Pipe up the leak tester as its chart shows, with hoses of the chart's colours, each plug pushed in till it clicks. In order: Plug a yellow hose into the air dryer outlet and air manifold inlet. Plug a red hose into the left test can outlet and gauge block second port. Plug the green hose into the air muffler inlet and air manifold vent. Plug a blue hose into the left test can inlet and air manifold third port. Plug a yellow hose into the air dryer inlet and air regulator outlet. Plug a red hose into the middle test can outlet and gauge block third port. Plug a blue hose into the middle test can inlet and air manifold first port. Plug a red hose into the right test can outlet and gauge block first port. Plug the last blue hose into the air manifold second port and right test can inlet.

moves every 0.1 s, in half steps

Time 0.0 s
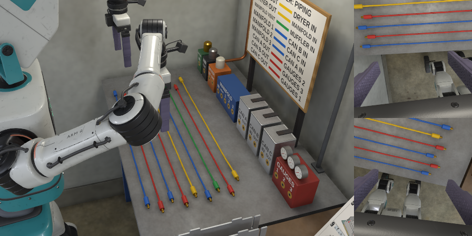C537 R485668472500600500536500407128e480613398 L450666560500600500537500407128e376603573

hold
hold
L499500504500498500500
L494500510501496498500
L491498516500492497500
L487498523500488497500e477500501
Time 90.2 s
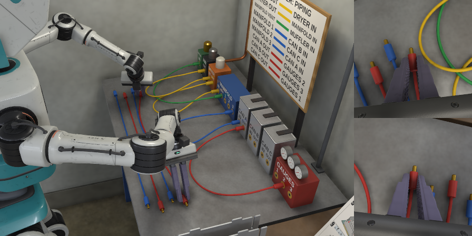C537 R506736453518586451406500465015e483652416 L459738606501586551600500497015e392648587

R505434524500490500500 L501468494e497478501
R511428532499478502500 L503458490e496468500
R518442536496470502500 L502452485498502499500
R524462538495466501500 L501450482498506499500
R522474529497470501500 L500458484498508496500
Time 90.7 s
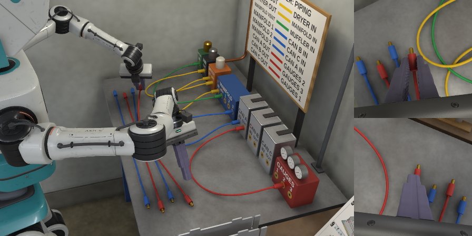C537 R510721461527585455416498446000e483644419 L460726603504586551600499494015e390640588

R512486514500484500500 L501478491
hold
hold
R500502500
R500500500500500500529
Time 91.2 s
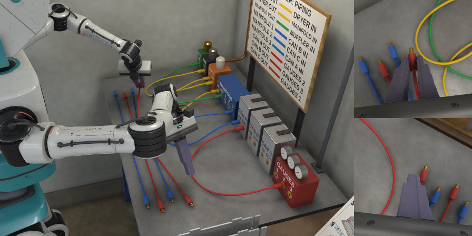C537 R511719463530585457420498440000e483643420 L460723602506586550600498492015e389639589

R500504493500502500500
R497512482501506498500
R495524469503512499500
R494532459503516499500
R495532458503516499500
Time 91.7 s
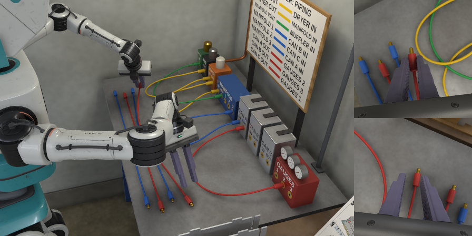C537 R510724456527585455415499448029e483645415 L460723602506586550600498492015e389639589

R494524466503512499500
R495514481500508500500
hold
R500500500500500500500
hold
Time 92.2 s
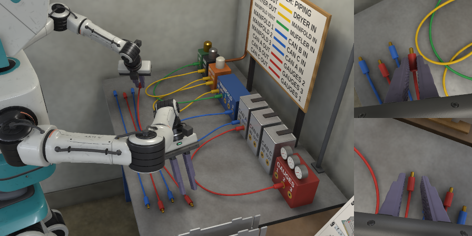C537 R510727452525586455412500452029e483647411 L460724602506586550600498492015e389639589

hold
R500510500
R499524502
R499536502
R502544501
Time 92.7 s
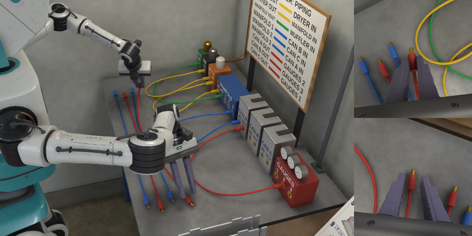C537 R510733452525586455412500452029e483649412 L460723602506586550600498492015e389639589

R502540501
R500528500
R500514500
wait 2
R500500500500500500471
hold
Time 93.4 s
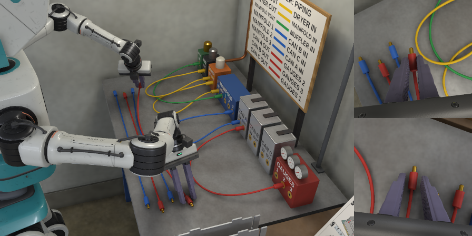C537 R510738452525586455412500452029e483652414 L460723602506586550600498492015e389639589

hold
hold
hold
hold
R499496502 L500498500
R497476505 L500494496500502500500
